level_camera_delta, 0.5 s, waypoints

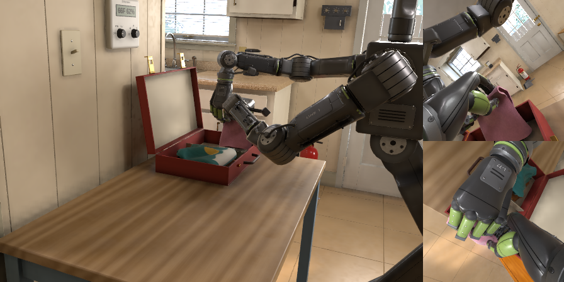R 80 336 1538, 21 84 49, -36 54 -77, 8, tips 17 38 123, 21 61 125, 4 62 125, -12 58 122, -28 60 109. L 155 341 1504, 12 79 60, -28 61 -75, 5, tips 15 -41 122, 21 -61 125, 4 -61 125, -13 -56 121, -27 -58 109. Base. Camera 461, 1 27 96, 100 -4 0

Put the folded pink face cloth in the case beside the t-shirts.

R474516437501499500492t500515494i500492497m500496499r500500500l500500500 L475514437499500499495t503487495i500511497m500505498r500501500l500500500 B500500500
